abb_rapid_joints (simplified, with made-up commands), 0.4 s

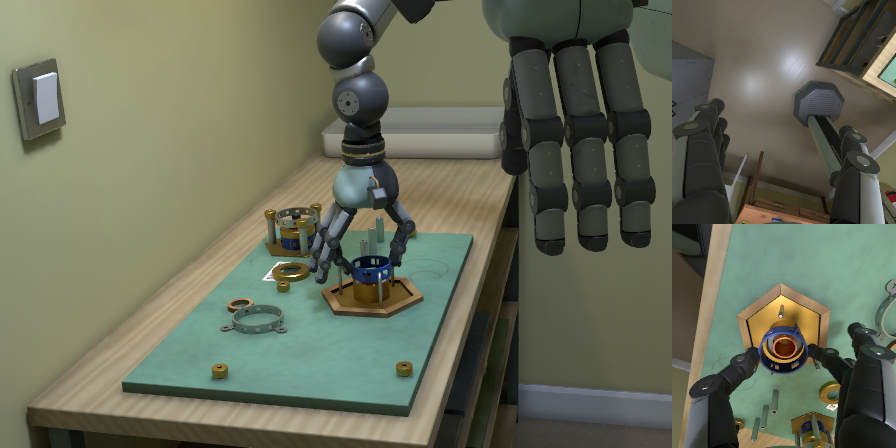R joints 85 55 -112 115 -67 -13 138, 417 -282 76, -1 0 -100, 99 17 -1, 52, tips 0 -37 145, 23 78 145, 0 33 146, -23 78 145. L joints 0 130 4 126 -66 34 -135, 379 412 382, 0 0 -100, 0 -100 0, 126, tips 0 76 145, 23 -74 147, 0 -74 147, -23 -74 147. Torso joints 857. Base. Camera 543 924 540, -6 -95 -32, -99 9 -6
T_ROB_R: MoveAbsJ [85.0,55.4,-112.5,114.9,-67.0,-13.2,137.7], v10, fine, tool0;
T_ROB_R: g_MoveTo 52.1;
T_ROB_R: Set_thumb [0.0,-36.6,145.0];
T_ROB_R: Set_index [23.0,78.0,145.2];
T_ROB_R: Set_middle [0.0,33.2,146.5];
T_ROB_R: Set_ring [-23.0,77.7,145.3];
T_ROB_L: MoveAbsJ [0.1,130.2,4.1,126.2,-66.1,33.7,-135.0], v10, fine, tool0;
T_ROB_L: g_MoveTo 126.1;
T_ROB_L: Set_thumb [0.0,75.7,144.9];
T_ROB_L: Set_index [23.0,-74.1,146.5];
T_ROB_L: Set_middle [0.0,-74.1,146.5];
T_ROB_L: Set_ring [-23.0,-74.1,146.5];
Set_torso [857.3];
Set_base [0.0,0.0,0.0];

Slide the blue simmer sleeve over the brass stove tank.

T_ROB_R: MoveAbsJ [84.4,55.0,-112.5,114.1,-66.6,-13.4,138.0], v20, fine, tool0;
T_ROB_R: g_MoveTo 37.4;
T_ROB_R: Set_thumb [0.0,-24.7,143.0];
T_ROB_R: Set_index [23.0,77.9,145.3];
T_ROB_R: Set_middle [0.0,15.4,142.5];
T_ROB_R: Set_ring [-23.0,77.6,145.4];
Set_base [0.0,0.1,0.0];
